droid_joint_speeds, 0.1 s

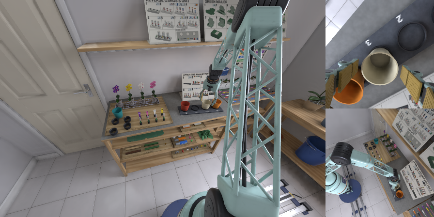R joints 29 46 93 -7 32 29, 802 -449 98, 11 -14 -98, 79 62 0, 105. Torso joints 155. Camera 62 189 744, 74 -18 -65, -24 -97 0

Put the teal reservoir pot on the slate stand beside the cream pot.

[-0.02, -0.13, -0.07, 0.03, 0.21, -0.02, 0.40, 0.000]
